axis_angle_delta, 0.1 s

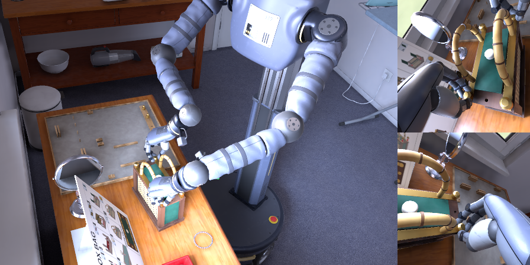R 528 -64 145, 0 0 -100, 66 -75 0, 3, tips 10 38 122, 25 58 125, 3 54 124, -10 42 56, -22 42 51. L 650 95 146, 0 0 -100, -39 92 0, 8, tips 15 -35 124, 24 -59 126, 6 -57 125, -10 -43 56, -22 -42 51. Base. Camera 1247 684 1202, -58 -46 -67, -68 73 9

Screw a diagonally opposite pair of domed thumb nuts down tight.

right position: 0.1 0.0 0.1; rotation: 0.96 -0.02 0.27 0.1; gripper: 1.5; thumb: 0.5 -0.9 0.2; index: 0.0 0.6 0.0; middle: 0.2 1.0 0.1; ring: 0.0 -0.2 0.8; little: 0.0 -0.1 0.5
left position: 0.0 0.0 0.1; rotation: 0.14 0.89 -0.43 0.2; gripper: 0.0; thumb: -0.2 -2.3 -1.0; index: -0.3 1.7 -0.7; middle: 0.0 0.8 -0.4; ring: 0.0 0.0 0.0; little: 0.0 0.0 0.0
base: 0.0 0.0 0.0
